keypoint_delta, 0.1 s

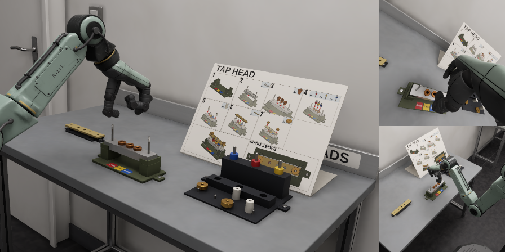R -146 313 1076, 0 100 0, 81 0 59, 28, tips 22 23 129, 22 88 130, 8 52 89, -13 49 79. Camera 453, 2 29 96, 100 -6 0

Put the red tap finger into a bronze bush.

R501498501502500502495500497t500500500i500500500m500500500r500500500
